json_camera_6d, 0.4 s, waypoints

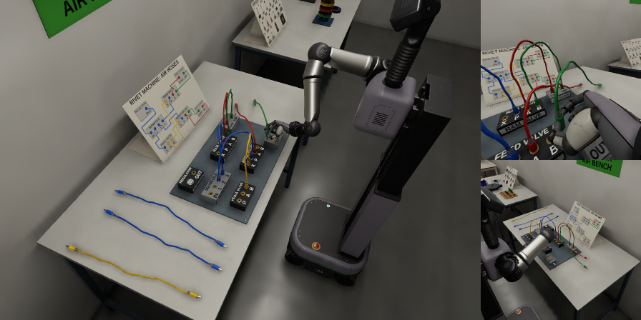R 109 -109 1424, -81 54 22, -32 -73 61, 3, tips 14 27 90, 15 47 91, 5 38 53, -8 36 47. Base. Camera 1118, 4 -65 -76
{"arm": {"position": [0.109, -0.109, 1.424], "rotation": [-0.488, -0.429, -0.760, -0.316, -0.725, 0.612], "gripper": 0.003, "thumb": [0.014, 0.027, 0.090], "index": [0.015, 0.047, 0.091], "middle": [0.005, 0.038, 0.053], "ring": [-0.008, 0.036, 0.047]}, "base": [0.000, 0.000, 0.000]}

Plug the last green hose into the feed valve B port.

{"arm": {"position": [0.096, -0.094, 1.436], "rotation": [-0.489, -0.437, -0.755, -0.295, -0.732, 0.614], "gripper": 0.000, "thumb": [0.015, 0.039, 0.084], "index": [0.019, 0.034, 0.082], "middle": [0.005, 0.038, 0.052], "ring": [-0.008, 0.037, 0.046]}, "base": [0.000, 0.000, 0.000]}
